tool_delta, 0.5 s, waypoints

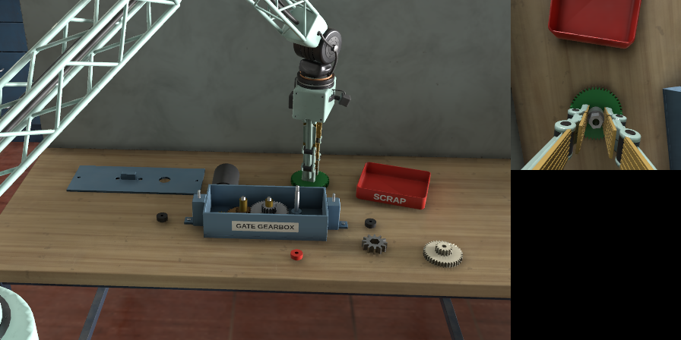R 147 844 1472, 0 100 0, -30 0 -95, 26. Base. Camera 884, 0 50 87, 100 -1 0

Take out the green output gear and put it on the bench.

R500500500500500500514 B500500500
